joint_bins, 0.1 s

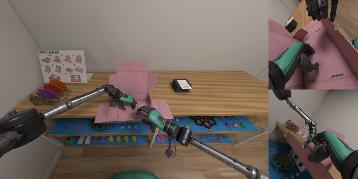R joints 7 55 -45 116 15 14 23, 397 -38 86, 46 65 -61, 36 49 80, 54, tips 12 11 124, 21 80 125, 4 81 126, -12 81 122, -27 83 109. L joints 61 33 -74 80 88 -52 -44, 511 42 17, 1 0 -100, -20 98 0, 44, tips 16 -21 123, 20 -80 125, 4 -79 125, -12 -81 122, -28 -83 109. Torso joints 285. Base. Head 0 37. Camera 122 -1 547, 74 0 -67, 0 -100 0

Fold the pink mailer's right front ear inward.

127 128 129 129 128 128 127 140 129 129 128 128 128 128 128 128 128 128 128 128 128 128 128 128 128 128 129 128 128 128 135 128 128 128 128 128 128 128 128 128 128 128 128 128 128 128 128 128 128 128 128 128
